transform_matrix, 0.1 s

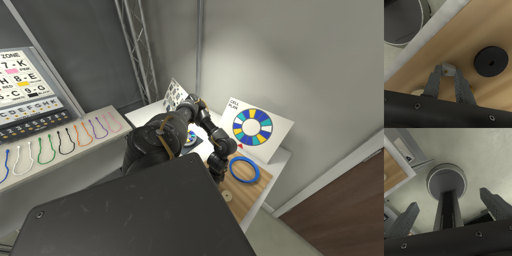R 304 -88 332, 0 0 -100, 0 -100 0, 110. L 312 331 34, 0 0 -100, 59 81 0, 24. Base. Head 67 41. Camera 83 78 720, 29 69 -66, 92 -39 0
right matrix: 1.000 -0.001 0.000 0.304 -0.001 -1.000 0.000 -0.088 0.000 0.000 -1.000 0.332; gripper: 0.110
left matrix: -0.810 0.587 0.000 0.312 0.587 0.810 -0.001 0.331 -0.001 -0.001 -1.000 0.034; gripper: 0.024
base: 0.000 0.000 0.000
head: 1.170 0.718

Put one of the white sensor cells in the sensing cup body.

right matrix: 1.000 -0.001 0.001 0.304 -0.001 -1.000 0.000 -0.088 0.001 0.000 -1.000 0.332
left matrix: -0.784 0.621 -0.002 0.312 0.621 0.784 0.004 0.340 0.004 0.002 -1.000 0.060; gripper: 0.017
